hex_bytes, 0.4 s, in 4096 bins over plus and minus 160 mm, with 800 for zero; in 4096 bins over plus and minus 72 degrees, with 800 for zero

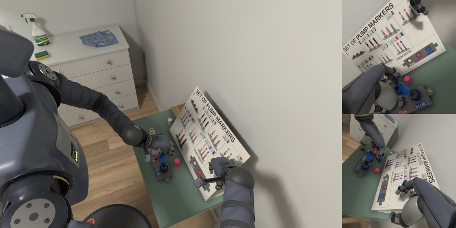R 142 727 356, 0 100 0, -8 0 100, 45, tips 15 16 124, 23 77 125, 6 77 125, -10 40 66, -22 40 60. L -54 801 499, 0 100 0, -89 0 -46, 35, tips 15 -22 125, 24 -72 125, 6 -72 125, -10 -40 66, -22 -39 60. Camera 929, -2 73 68, 100 3 0

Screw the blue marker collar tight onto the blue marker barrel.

80080080080080080086C8008008008008008008008008008008008008008008007F47FE7FF8038087F8A35800800800800800800800800800800800800800800800
